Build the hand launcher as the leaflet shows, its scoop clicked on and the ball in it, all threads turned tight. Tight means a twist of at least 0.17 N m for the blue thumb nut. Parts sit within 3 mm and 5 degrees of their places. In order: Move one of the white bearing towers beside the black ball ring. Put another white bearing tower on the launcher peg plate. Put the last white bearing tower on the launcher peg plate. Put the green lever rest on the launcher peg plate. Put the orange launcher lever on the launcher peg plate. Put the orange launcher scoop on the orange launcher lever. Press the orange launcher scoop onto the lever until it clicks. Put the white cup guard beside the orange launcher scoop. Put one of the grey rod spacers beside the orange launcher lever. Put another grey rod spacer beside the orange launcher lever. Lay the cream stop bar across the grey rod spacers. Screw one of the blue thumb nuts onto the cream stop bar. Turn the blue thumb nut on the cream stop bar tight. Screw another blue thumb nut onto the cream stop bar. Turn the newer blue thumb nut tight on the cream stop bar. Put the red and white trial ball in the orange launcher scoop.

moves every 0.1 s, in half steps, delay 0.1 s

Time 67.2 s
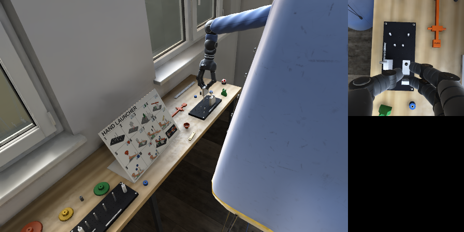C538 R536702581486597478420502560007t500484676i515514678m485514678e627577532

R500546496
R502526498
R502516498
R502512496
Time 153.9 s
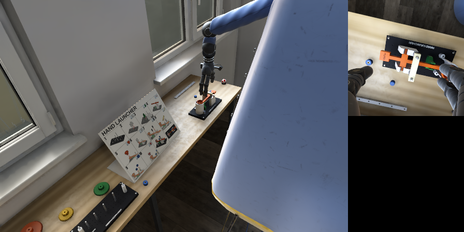C538 R540696578499600505458504409129t500423677i515575678m485575678e630560534

R519484560514456500500t500505500i500488500m500488500e508494498
R519486562514454498500t500506500i500488500m500488500e506498498
R521492564514454498500t500507500i500488500m500489500e502498500
R519496566510454496500t500508500i500488500m500488500
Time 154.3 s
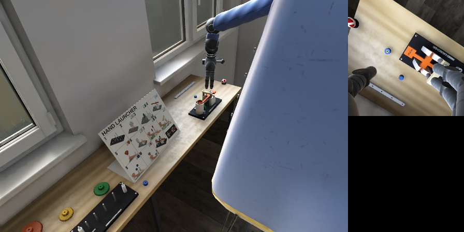C538 R544694592497599513491513401107t500431677i515561678m485561678e632558534

R519500566502454494500t500509500i500488500m500488500
R517512562496454492500t500509500i500488500m500488500
R515526556492454492500t500509500i500488500m500488500
R511542540488456494500t500509500i500488500m500488500
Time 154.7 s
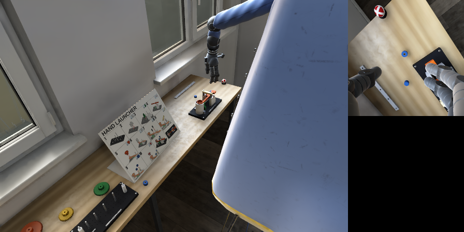C538 R548696607497599511528511405083t500441677i515547678m485547678e628558535

R506554524488456494500t500509500i500488500m500488500
R504554512492460496500t500511500i500488500m500488500
R502546504494468498500t500512500i500494500m500489500
R504536498496478498500t500512500i500495500m500495500
